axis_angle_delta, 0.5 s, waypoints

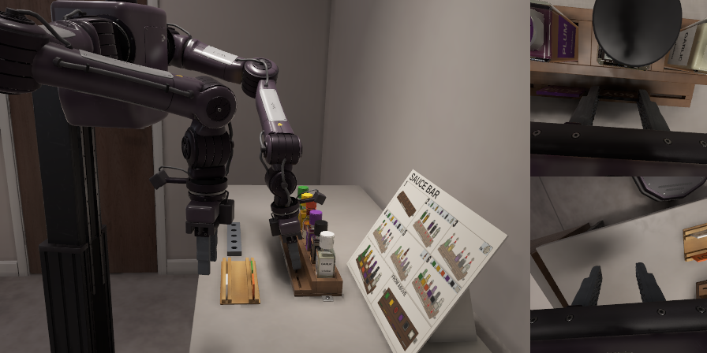R 336 -374 1056, 0 0 -100, 1 100 0, 44. L 484 -48 914, 20 4 -98, 17 -99 0, 49. Base. Camera 502 -1122 1432, -9 96 -27, 99 10 3

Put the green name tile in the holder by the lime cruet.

right position: 0.0 0.0 0.0
left position: 0.0 0.0 -0.2; rotation: -0.24 -0.93 0.27 0.1; gripper: 6.4
base: 0.0 0.0 0.0
